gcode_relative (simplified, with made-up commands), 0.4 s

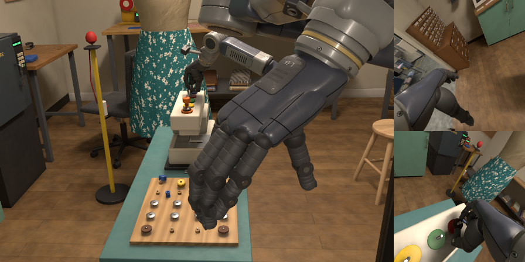R 444 -619 222, 12 6 -99, 47 -88 0, 14, tips 18 26 107, 18 65 108, 7 45 63, -10 43 56, -22 42 51. L 379 469 451, 0 0 -100, -96 -29 0, 96, tips 15 12 123, 21 -106 124, 4 -106 125, -13 -107 122, -28 -104 102. Base. Camera 437 805 661, 0 -92 -39, -100 2 -4

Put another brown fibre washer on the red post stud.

T1 G91 G1 X0.2 Y0.8 Z-10.0 A0.0 B0.0 C0.0 S0.0
